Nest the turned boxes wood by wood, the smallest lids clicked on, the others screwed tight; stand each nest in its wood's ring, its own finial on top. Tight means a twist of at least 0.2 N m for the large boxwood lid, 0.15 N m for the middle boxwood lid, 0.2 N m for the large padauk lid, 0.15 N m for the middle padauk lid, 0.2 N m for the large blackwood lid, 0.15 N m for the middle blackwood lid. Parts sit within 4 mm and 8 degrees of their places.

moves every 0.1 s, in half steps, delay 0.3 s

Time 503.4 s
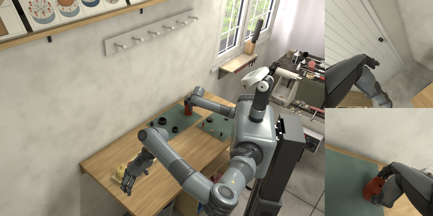C537 R556805660502600500460501592051t516513623i527581625m506581625r486543556e640767588 L477735435501600500575499566096t517513622i529394623m506393625r482393621e548690380

R503496503500402503500e478454546
R500496503498400501500
R497496503498406501500
R497504503500444503500i499480497m499482496
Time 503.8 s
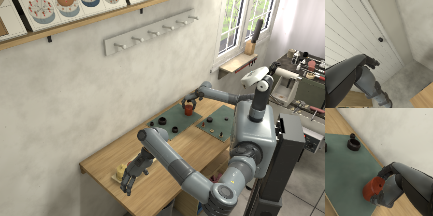C537 R556805660502600501405502533051t516513623i527581625m506581625r486543556e649751599 L476735436501600500575499566096t517513622i529394623m506393625r482393621e548690380

R498510501498492501500
R502510496497544500500
R503512495499584498500
R502512493499598498500e560520459
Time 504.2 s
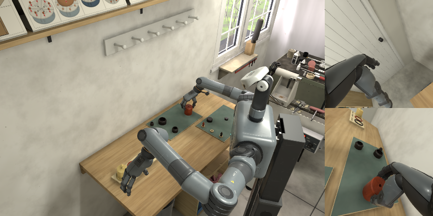C537 R556805661501600502404501472051t516513623i527581625m506580625r486543556e638747606 L476735436501600500575499566096t517513622i529394623m506393625r482393621e548690380

R499510496499596498500e536536455
R497512497500598500500e509558451
R497514497500606500500
R497512497500594500500
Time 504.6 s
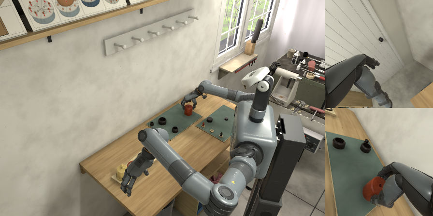C537 R556805661501600501402501522051t516514623i527581625m506581625r486543556e647749600 L477735435501600500575499566096t517513622i529394623m506393625r482393621e548690380

R497512500499552498500
R497512500499516498500
hold
hold
